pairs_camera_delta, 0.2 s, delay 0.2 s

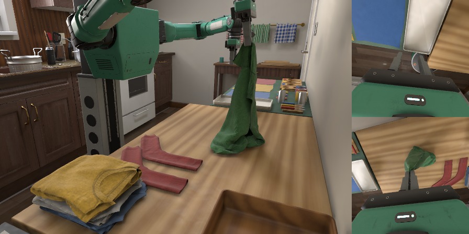R 236 -246 792, 14 96 26, -43 29 -85, 3. L 311 -301 1326, 0 95 31, -43 28 -86, 45. Base. Camera 352, -1 -95 -32

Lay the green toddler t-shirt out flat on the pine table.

R: position x=+25 y=+41 z=+66 rotation rx=+0.8 ry=-0.4 rz=+1.1 grip=-1 | L: position x=+0 y=+0 z=+0 | base forward=+0 left=+0 turn_left=+0.0
